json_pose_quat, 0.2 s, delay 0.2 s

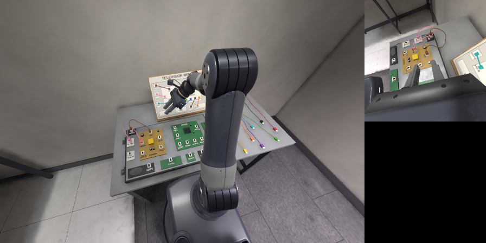R 502 96 234, -1 70 -71, 100 0 -1, 32. Base. Head -15 51. Camera 15 135 722, 61 -16 -78, -26 -97 0
{"arm": {"position": [0.502, 0.096, 0.234], "rotation": [0.272, -0.655, -0.653, -0.267], "gripper": 0.032}, "base": [0.000, 0.000, 0.000], "head": [-0.262, 0.889]}

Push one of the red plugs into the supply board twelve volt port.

{"arm": {"position": [0.502, 0.095, 0.234]}, "base": [0.001, -0.108, 0.002], "head": [-0.261, 0.888]}
